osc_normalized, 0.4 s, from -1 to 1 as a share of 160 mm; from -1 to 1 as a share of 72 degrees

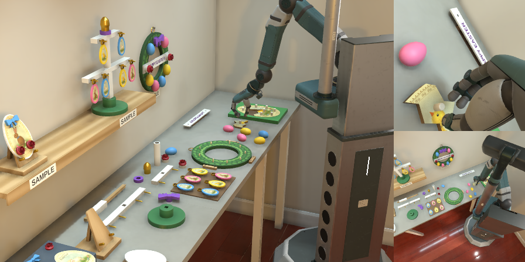R 439 299 57, 13 -17 -98, 59 81 -6, 18, tips 15 30 124, 24 63 125, 7 63 125. Base. Camera -1917 1357 1046, 87 -31 -39, -33 -94 1

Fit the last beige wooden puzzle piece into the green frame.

[0.000, -0.006, -0.014, 0.120, 0.062, -0.201, 0.63, 0.000, 0.000, 0.000, 0.000, 0.000, 0.000, 0.000, 0.000, 0.000, 0.000, 0.000, 0.000]
